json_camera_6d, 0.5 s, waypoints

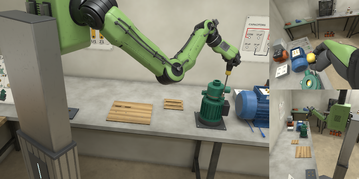R 457 -137 1126, 36 48 80, 70 42 -57, 25, tips 14 28 124, 24 68 126, 5 67 124, -10 43 56. Base. Camera 767, 2 -89 -46
{"arm": {"position": [0.457, -0.137, 1.126], "rotation": [0.610, -0.770, 0.187, 0.704, 0.419, -0.574], "gripper": 0.025, "thumb": [0.014, 0.028, 0.124], "index": [0.024, 0.068, 0.126], "middle": [0.005, 0.067, 0.124], "ring": [-0.010, 0.043, 0.056]}, "base": [0.000, 0.000, 0.000]}

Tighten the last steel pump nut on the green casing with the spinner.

{"arm": {"position": [0.458, -0.138, 1.128], "rotation": [0.613, -0.766, 0.194, 0.704, 0.418, -0.574], "gripper": 0.010, "thumb": [0.015, 0.032, 0.123], "index": [0.024, 0.065, 0.125], "middle": [0.006, 0.065, 0.124], "ring": [-0.010, 0.042, 0.056]}, "base": [0.000, 0.000, 0.000]}
